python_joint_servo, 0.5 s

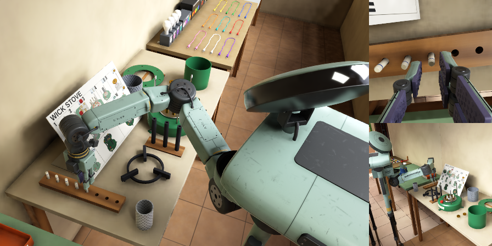R joints 30 107 -89 104 -74 87 152, 678 192 85, 0 0 -100, -98 -20 0, 22. Torso joints 619. Base. Camera 93 538 959, 39 -63 -67, -80 -60 10
arm.servo_j([0.528, 1.861, -1.557, 1.813, -1.287, 1.511, 2.648])
arm.gripper.move(0.022)
torso.move(0.619)
base.move(0.000, 0.000, 0.000)

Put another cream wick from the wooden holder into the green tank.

arm.servo_j([0.524, 1.828, -1.607, 1.832, -1.332, 1.467, 2.660])
